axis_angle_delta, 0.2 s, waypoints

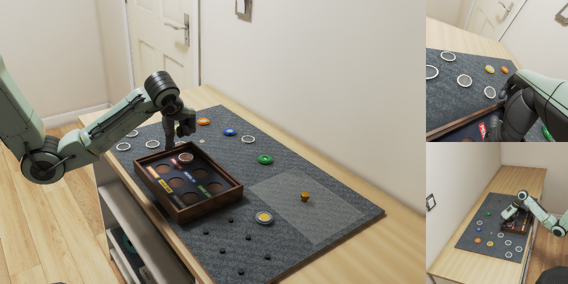R 544 -119 75, 0 0 -100, 86 51 0, 27, tips 22 24 129, 22 88 131, 8 52 89, -14 48 80. Base. Camera -34 -903 674, 58 62 -52, 74 -67 1

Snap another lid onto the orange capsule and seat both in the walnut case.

position: -0.4 4.7 -0.7; rotation: 0.00 0.00 -1.00 6.0; gripper: 2.7; thumb: 0.0 0.0 0.0; index: 0.0 0.0 0.0; middle: 0.0 0.0 0.0; ring: 0.0 0.0 -0.1
base: 0.0 0.0 0.0
